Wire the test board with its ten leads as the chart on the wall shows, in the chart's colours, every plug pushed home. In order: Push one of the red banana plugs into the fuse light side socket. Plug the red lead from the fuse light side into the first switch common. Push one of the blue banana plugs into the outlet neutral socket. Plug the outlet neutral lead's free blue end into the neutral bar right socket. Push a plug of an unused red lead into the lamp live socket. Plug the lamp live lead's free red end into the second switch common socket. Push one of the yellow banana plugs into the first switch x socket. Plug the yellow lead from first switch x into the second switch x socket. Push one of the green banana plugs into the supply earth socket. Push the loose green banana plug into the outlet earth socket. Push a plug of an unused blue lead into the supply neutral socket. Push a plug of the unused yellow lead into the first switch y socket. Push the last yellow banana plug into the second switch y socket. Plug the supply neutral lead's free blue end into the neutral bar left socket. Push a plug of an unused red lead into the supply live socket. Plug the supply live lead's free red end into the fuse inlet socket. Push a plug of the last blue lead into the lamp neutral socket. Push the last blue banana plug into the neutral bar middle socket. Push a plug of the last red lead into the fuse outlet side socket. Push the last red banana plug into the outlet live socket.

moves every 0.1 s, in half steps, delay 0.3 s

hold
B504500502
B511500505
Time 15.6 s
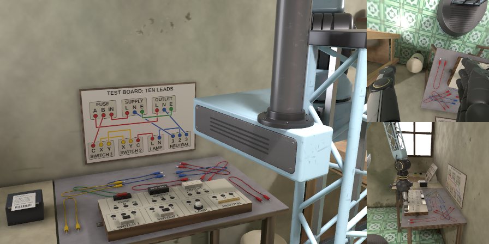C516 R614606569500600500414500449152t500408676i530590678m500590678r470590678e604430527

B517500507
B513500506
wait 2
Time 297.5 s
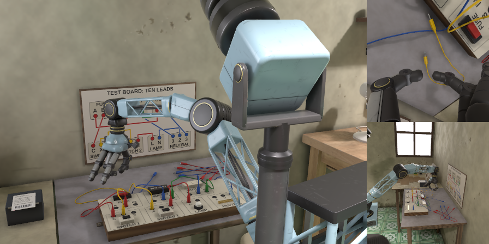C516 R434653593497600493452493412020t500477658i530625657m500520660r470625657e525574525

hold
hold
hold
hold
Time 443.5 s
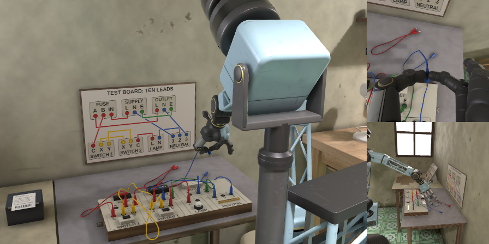C516 R528636606485581557592491538004t500484658i530595677m500511660r470594677e563535465

R497550500
R497540500
R500532500
R500520500
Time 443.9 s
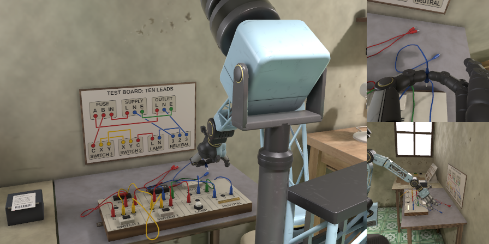C516 R526648608485576563593490535004t500484658i530595677m500511660r470594677e562536469

hold
hold
hold
R503506494503500500500t500508496m500486492
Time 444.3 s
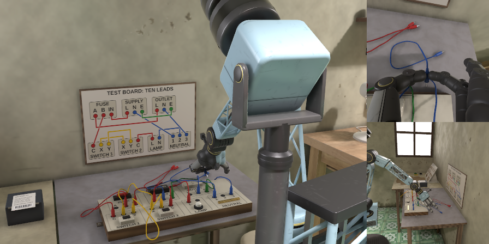C516 R526655607485576563593490534004t500484658i530595677m500511660r470594677e560537472

R506512489507498502500t500506497m500489493
R507514485508498503500t500505497m500490494
R510512485508500503500t500505498m500491495
R506512486t500504498m500492495
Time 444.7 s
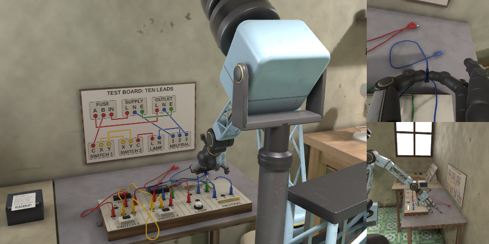C516 R526656607484575565593489535004t500484658i530595677m500511660r470594677e560536472

R503510486500500500500m500493496
R504500490487500495500
R502494490475502491500t500503498
R500488494469504488500t500504498i500500499m500494497r500501499
